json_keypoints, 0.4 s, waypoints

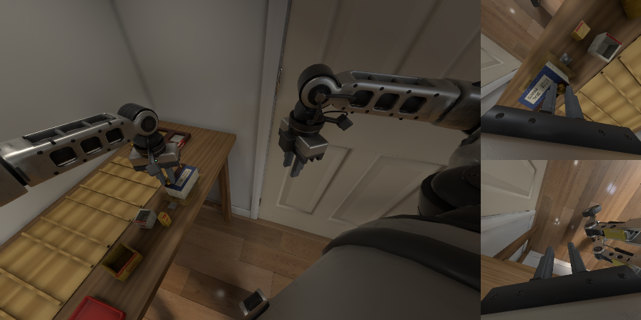R 300 -312 155, 0 0 -100, -98 22 0, 27. L 502 -21 75, 0 0 -100, 36 93 0, 16. Base. Head -31 45. Camera 110 -42 486, 60 -36 -71, -52 -86 0
{"right": {"points": [300.1, -312.5, 274.8, 323.3, -317.4, 154.8, 277.1, -307.0, 154.8]}, "left": {"points": [502.3, -20.9, 194.7, 508.9, -4.4, 74.6, 495.8, -38.4, 74.8]}, "base": [0.0, 0.0, 0.000], "head": [-0.542, 0.787]}

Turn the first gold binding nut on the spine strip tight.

{"right": {"points": [300.1, -312.2, 274.9, 323.3, -317.2, 154.9, 277.1, -306.8, 154.8]}, "left": {"points": [501.8, -19.5, 194.7, 510.8, -7.4, 74.8, 493.7, -31.2, 74.7]}}
